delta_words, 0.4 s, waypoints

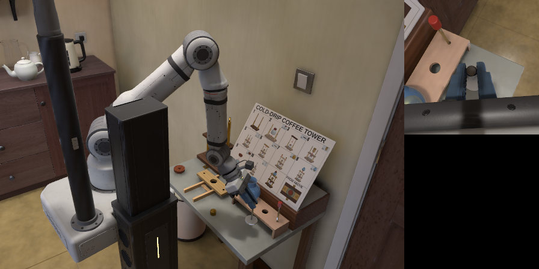R 204 784 887, 59 76 -26, -41 0 -91, 14. Base. Camera 929, 1 49 87, 100 -3 0

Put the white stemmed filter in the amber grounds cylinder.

R left 58 up 86 away 107 ccw 10 close 4 B500500500
